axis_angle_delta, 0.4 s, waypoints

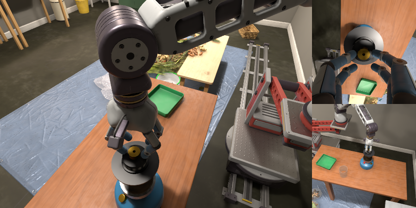R 751 -540 974, -1 -1 -100, 19 -98 1, 33, tips 18 -24 146, 18 25 146, -18 24 146, -18 -24 146. Camera 956 -406 1337, -67 -28 -69, -40 92 1

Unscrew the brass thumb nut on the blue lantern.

position: 0.6 1.6 0.0; rotation: -0.01 -0.01 -1.00 56.7; gripper: 3.3; thumb: 0.0 0.0 0.0; index: 0.0 0.0 0.0; middle: 0.0 0.0 0.0; ring: 0.0 -0.1 0.0
